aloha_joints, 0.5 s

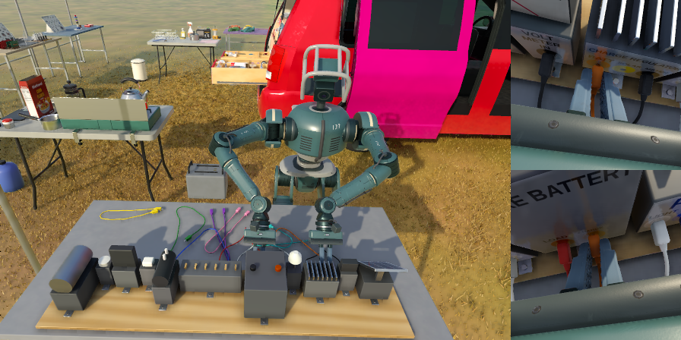R joints 99 43 -122 88 -124 41 69, 638 -268 52, 65 -2 -76, -2 -100 0, 12. L joints 91 0 -111 66 -122 59 82, 634 -34 52, 64 0 -77, 0 -100 0, 12. Torso joints 311. Base. Camera 1383 -285 894, -85 0 -52, -2 100 2
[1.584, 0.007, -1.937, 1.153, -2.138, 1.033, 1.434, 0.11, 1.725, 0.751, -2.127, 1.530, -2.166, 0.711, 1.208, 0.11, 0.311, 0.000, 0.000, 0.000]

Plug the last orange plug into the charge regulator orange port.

[1.561, -0.018, -1.936, 1.055, -2.144, 0.987, 1.389, 0.00, 1.703, 0.714, -2.117, 1.450, -2.144, 0.676, 1.177, 0.00, 0.311, 0.000, 0.000, 0.000]
